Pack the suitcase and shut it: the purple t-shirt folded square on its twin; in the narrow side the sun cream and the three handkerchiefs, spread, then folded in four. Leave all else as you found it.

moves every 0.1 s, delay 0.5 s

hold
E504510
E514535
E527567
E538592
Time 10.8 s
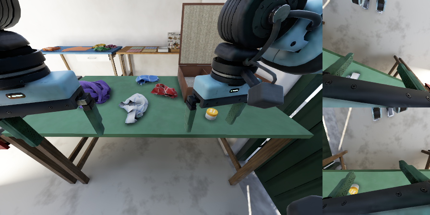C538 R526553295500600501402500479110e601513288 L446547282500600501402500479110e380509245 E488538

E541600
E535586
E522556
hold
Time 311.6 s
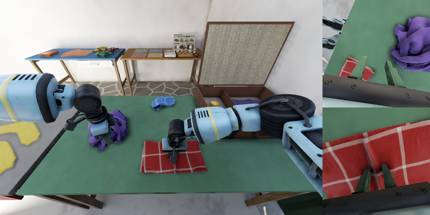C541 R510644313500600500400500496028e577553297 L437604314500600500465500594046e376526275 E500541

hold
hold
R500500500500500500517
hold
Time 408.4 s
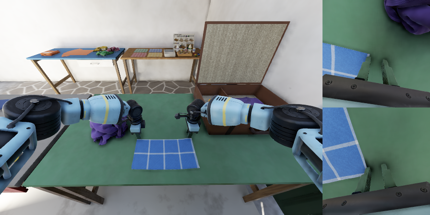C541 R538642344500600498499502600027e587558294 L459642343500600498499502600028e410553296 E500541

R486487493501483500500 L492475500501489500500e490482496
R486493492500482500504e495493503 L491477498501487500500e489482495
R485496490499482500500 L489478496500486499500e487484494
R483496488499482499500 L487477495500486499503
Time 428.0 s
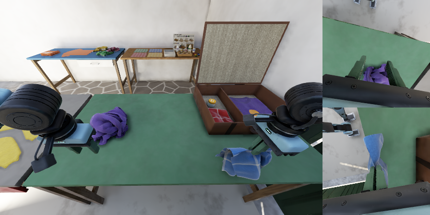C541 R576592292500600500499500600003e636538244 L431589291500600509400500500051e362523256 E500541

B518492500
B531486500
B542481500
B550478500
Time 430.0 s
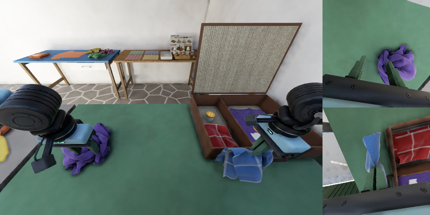C542 R577592292500600500499500600003e636538243 L431589291500600509400500500051e362523255 E500541

hold
hold
hold
hold
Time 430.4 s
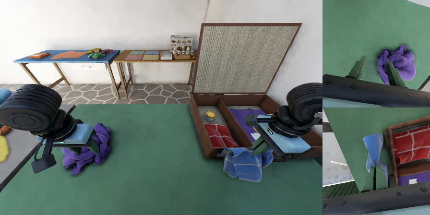C541 R577592292500600500499500600003e636538243 L431589291500600509400500500051e362523256 E500541

hold
hold
hold
hold
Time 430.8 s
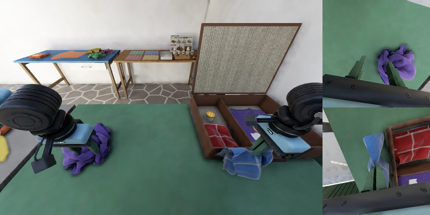C541 R577592292500600500499500600003e637538243 L431589291500600509400500500051e362523256 E500541

hold
hold
hold
hold
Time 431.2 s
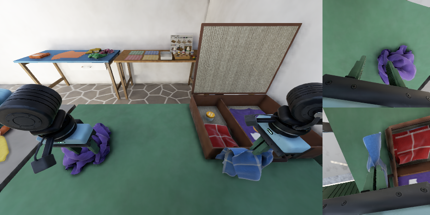C541 R577592292500600500499500600003e636538243 L431589291500600509400500500051e362523256 E500541

hold
hold
hold
hold
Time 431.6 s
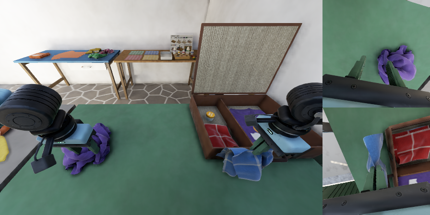C541 R577592292500600500499500600003e636538243 L431589291500600509400500500051e362523256 E500541

hold
hold
hold
hold
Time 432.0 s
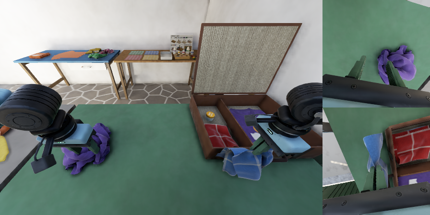C541 R577592292500600500499500600003e636538243 L431589291500600509400500500051e362523256 E500541

hold
hold
hold
hold
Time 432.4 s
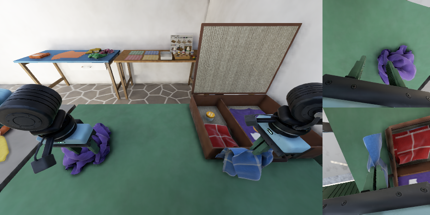C541 R577592292500600500499500600003e636538243 L431589291500600509400500500051e362523256 E500541

hold
R503503506
R506506513
R508509519
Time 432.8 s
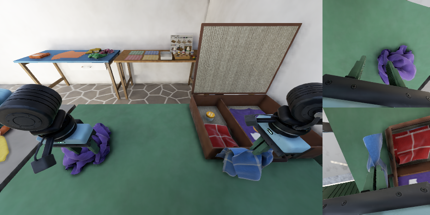C541 R577592292500600500499500600003e636538243 L431589291500600509400500500051e362523256 E500541

R508511522
R507511523
R505512523
R502512523
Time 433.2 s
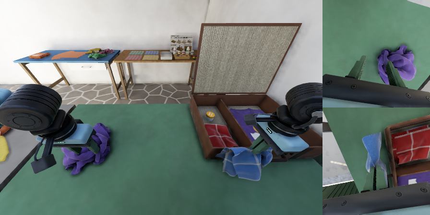C541 R578593294500600500499500600003e636538244 L431589291500600509400500500051e362523256 E500541

R500512523
R500513525
R500514526e489498520
R499514526
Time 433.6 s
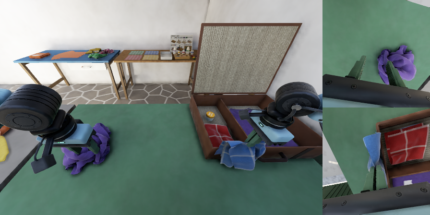C541 R581597303500600500499500600003e635539248 L431589291500600509400500500051e362523256 E500541

R499513525
R500513523
R500512521
R500510518
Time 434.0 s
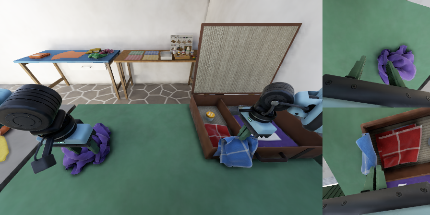C541 R581602313500600500499500600003e632539255 L431589291500600509400500500051e362523256 E500541

R500507513
R499504507
hold
hold
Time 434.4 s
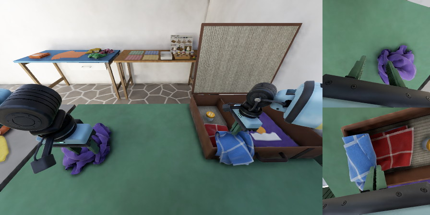C541 R581608323500600500499500600003e627539263 L431589291500600509400500500051e362523256 E500541

hold
hold
hold
R500499500
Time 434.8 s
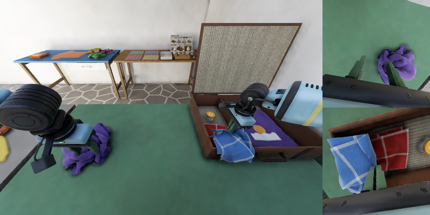C541 R581611329500600500499500600003e624541267 L431589291500600509400500500051e362523256 E500541

hold
hold
hold
hold
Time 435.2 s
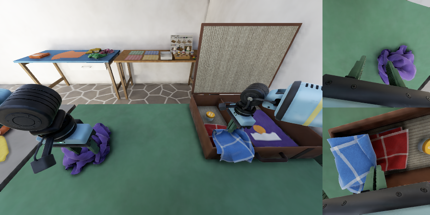C541 R581611329500600500499500600003e624541267 L431589291500600509400500500051e362523256 E500541

hold
hold
R500486495
R499471489
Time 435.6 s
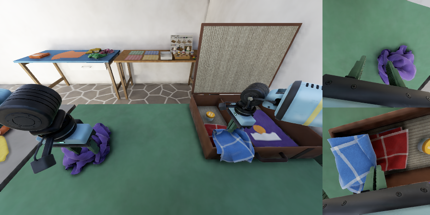C541 R581611329500600500499500600003e624541267 L431589291500600509400500500051e362523256 E500541

R497462484
R496460481e507486487
R495465480e505486489
R493474480e505491490
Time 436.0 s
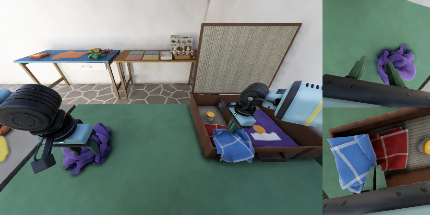C541 R581611329500600500499500600003e624541267 L431589291500600509400500500051e362523256 E500541

R490486480e504494492
R485493479e502498496
R478496478e500496499
R472498477
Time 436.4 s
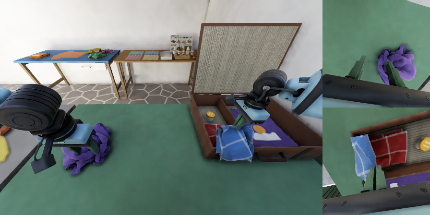C541 R579596323500600501499499600003e627536262 L431589291500600509400500500051e362523256 E500541

R467496477
R464499475
R463498476
R462498477
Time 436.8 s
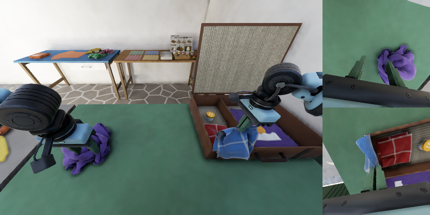C541 R575588314500600501499499600003e629533258 L431589291500600509400500500051e362523256 E500541

R464499479e483489519
R467499481e480489519
R472499485e484491516
R478499489
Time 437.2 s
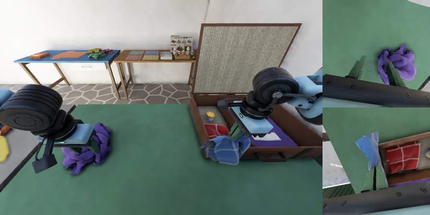C541 R561588304500600501499499600003e626531262 L431590292500600509400500500051e362523256 E500541

R488500493
hold
R500500500
hold
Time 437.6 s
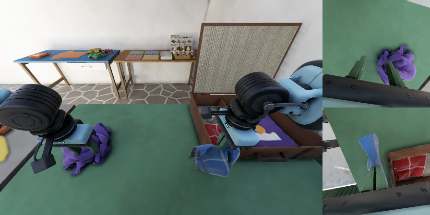C541 R544587293500600501499499600003e619527270 L431589291500600509400500500051e362523256 E500541

hold
B493503500
B481509500
B467515500
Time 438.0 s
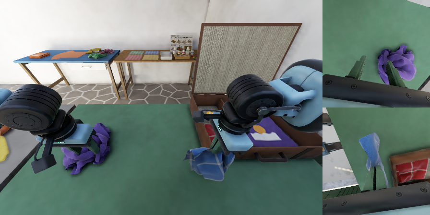C541 R539587291500600501499499600003e614525274 L431589291500600509400500500051e362523256 E500541

B456519500
B450522500
B449523499
B452521499
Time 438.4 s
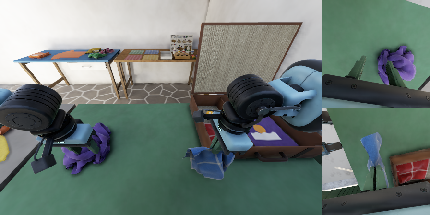C542 R539587291499600500499500600003e614525273 L431589291500600509400500500051e362523255 E500541

B459518500
B471513500
B486506500
hold
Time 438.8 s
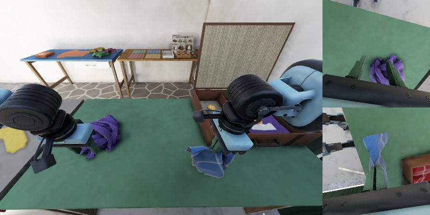C541 R539587291500600501499499600003e616525277 L431589291500600509400500500051e363523259 E500541

hold
R501501503499500500500
hold
hold
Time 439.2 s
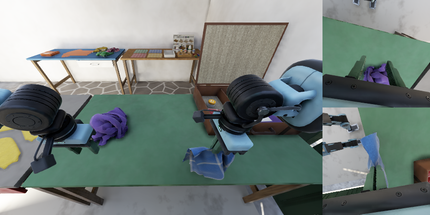C541 R540587291500600501499499600003e615525275 L431589292500600509400500500051e363523257 E500541

R500500499
hold
hold
hold
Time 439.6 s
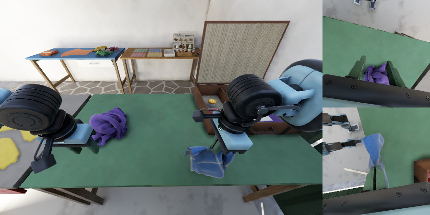C542 R539587291500600500499500600003e614525273 L431589291500600509400500500051e362523255 E500541

hold
R489502495499500500500
R477505490498500500500
R468508485498500500500
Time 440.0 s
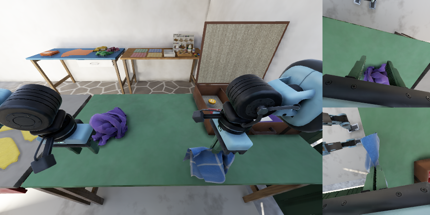C541 R539587291500600500499500600003e614525274 L431589291500600509400500500051e362523256 E500541

R464511483497500500500
R463514482e462497524
R463515483498500500500
R466517484497500500500
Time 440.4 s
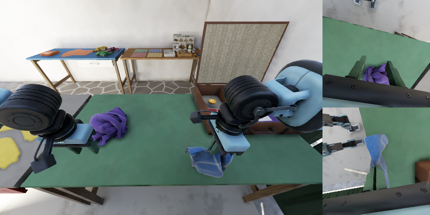C541 R538587290500600500499500600003e613525275 L431589291500600509400500500051e362523256 E500541

R470518486497501501500
R475521487497501501500
R478525489497500501500
R481529490497500500500
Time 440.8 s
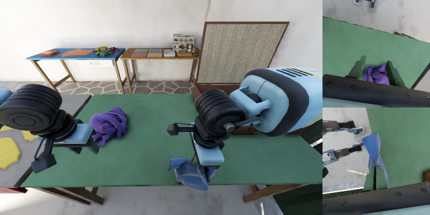C541 R521593283501600496499504600003e599524286 L431590292500600509400500500051e362523256 E500541

R483532491497500500500
R487532493497500500500e481520507
R491531496497500500500e487518505
R496527504
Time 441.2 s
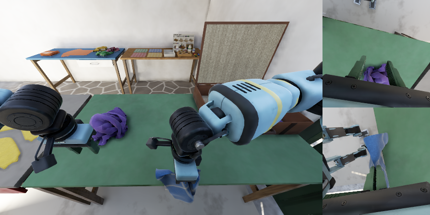C541 R509600277500600492499508600003e583528294 L431590292500600509400500500051e362523256 E500541

R499524513499500501500
R499522523498500501500
R500520531
R500518535499500500500
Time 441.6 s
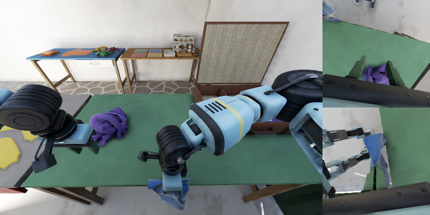C541 R502614273501599487499513599003e573537298 L431590291500600509400500500051e362523256 E500541

R500517537
R499516537
R499514537500501500500
R499513538
